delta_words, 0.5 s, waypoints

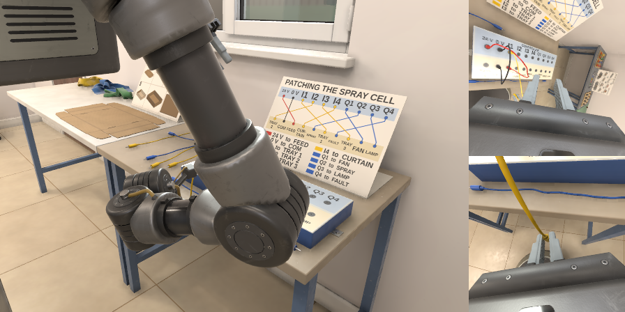R -100 461 651, 25 76 59, 91 1 -41, 11. L -29 120 884, 62 74 -25, 55 -64 -54, 30. Base. Camera 1208, 1 40 92, 100 -1 0

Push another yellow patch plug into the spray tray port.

R right 23 up 94 away 7 ccw 12 tipright 1 close 11 L right 0 B500500500
